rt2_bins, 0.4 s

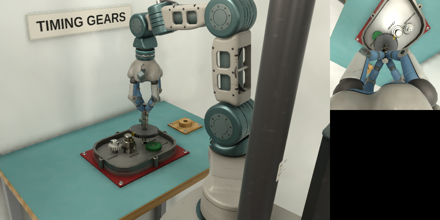R 472 -146 167, 0 -1 -100, 99 -15 0, 11, tips 0 -14 156, 15 0 157, 0 16 157, -17 0 158. Base. Camera -212 579 616, 58 -70 -42, -76 -65 3

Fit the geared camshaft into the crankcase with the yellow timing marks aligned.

0 127 128 125 124 127 126 255 127 127 129 129 129 129 127 128 128 129 129 127 128 128 128
